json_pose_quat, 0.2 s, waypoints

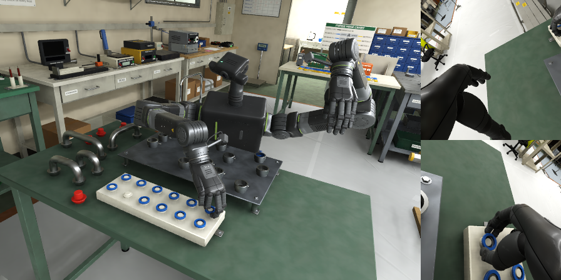R 677 14 897, 0 0 -100, 71 70 0, 25, tips 16 28 123, 23 67 124, 6 68 125, -9 40 63, -21 39 57. L 473 315 1134, 0 0 -100, -100 0 0, 96, tips 15 12 123, 21 -106 124, 4 -106 125, -13 -107 122, -28 -104 102. Base. Camera 1306 93 1411, -89 -14 -43, -19 98 8
{"right": {"position": [0.677, 0.014, 0.897], "rotation": [0.002, 0.385, 0.923, -0.001], "gripper": 0.025, "thumb": [0.016, 0.028, 0.123], "index": [0.023, 0.067, 0.124], "middle": [0.006, 0.068, 0.125], "ring": [-0.009, 0.040, 0.063], "little": [-0.021, 0.039, 0.057]}, "left": {"position": [0.473, 0.315, 1.134], "rotation": [0.002, 0.707, -0.707, 0.001], "gripper": 0.096, "thumb": [0.015, 0.012, 0.123], "index": [0.021, -0.106, 0.124], "middle": [0.004, -0.106, 0.125], "ring": [-0.013, -0.107, 0.122], "little": [-0.028, -0.104, 0.102]}, "base": [0.000, 0.000, 0.000]}

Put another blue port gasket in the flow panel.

{"right": {"position": [0.672, 0.017, 0.917], "gripper": 0.010, "thumb": [0.016, 0.038, 0.121], "index": [0.023, 0.061, 0.123], "middle": [0.006, 0.061, 0.123], "ring": [-0.009, 0.040, 0.060], "little": [-0.020, 0.040, 0.054]}, "left": {"rotation": [0.001, 0.707, -0.707, 0.000]}}
